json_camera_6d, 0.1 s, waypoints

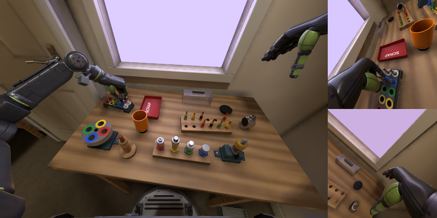R 359 -139 341, 0 70 72, 0 -72 70, 96, tips 15 -12 123, 21 106 124, 4 106 125, -13 107 122, -28 104 102. L -209 -52 550, 3 70 71, -92 29 -25, 0, tips 15 -36 125, 16 -59 126, 6 -44 68, -10 -41 61, -21 -40 55. Camera 412, 0 -70 -72
{"right": {"position": [0.359, -0.139, 0.341], "rotation": [-1.000, -0.001, 0.001, 0.001, -0.715, 0.699], "gripper": 0.096, "thumb": [0.015, -0.012, 0.123], "index": [0.021, 0.106, 0.124], "middle": [0.004, 0.106, 0.125], "ring": [-0.013, 0.107, 0.122], "little": [-0.028, 0.104, 0.102]}, "left": {"position": [-0.209, -0.052, 0.550], "rotation": [0.386, 0.649, -0.656, -0.922, 0.290, -0.255], "gripper": 0.000, "thumb": [0.015, -0.036, 0.125], "index": [0.016, -0.059, 0.126], "middle": [0.006, -0.044, 0.068], "ring": [-0.010, -0.041, 0.061], "little": [-0.021, -0.040, 0.055]}}

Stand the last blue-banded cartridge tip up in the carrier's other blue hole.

{"right": {"position": [0.360, -0.139, 0.341], "rotation": [-1.000, -0.001, 0.001, 0.001, -0.716, 0.698], "gripper": 0.096, "thumb": [0.015, -0.012, 0.123], "index": [0.021, 0.106, 0.124], "middle": [0.004, 0.106, 0.125], "ring": [-0.013, 0.107, 0.122], "little": [-0.028, 0.104, 0.102]}, "left": {"position": [-0.209, -0.049, 0.553], "rotation": [0.385, 0.649, -0.656, -0.922, 0.290, -0.255], "gripper": 0.000, "thumb": [0.016, -0.042, 0.123], "index": [0.017, -0.054, 0.124], "middle": [0.006, -0.044, 0.068], "ring": [-0.010, -0.041, 0.061], "little": [-0.021, -0.040, 0.056]}}
